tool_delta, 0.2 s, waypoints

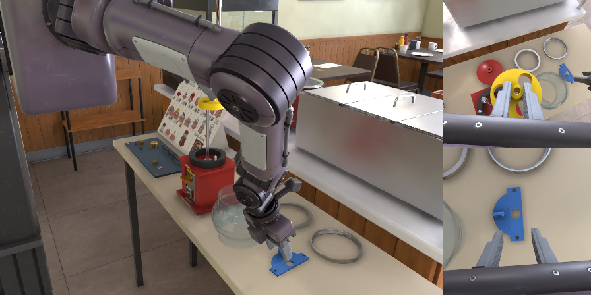R 139 551 708, 33 91 24, 58 0 -81, 41. L -22 263 986, 64 77 5, 7 0 -100, 17. Base. Camera 618, 1 39 92, 100 -1 0

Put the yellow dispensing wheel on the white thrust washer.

R500500500500500500500 L499492499500500500483 B500500500
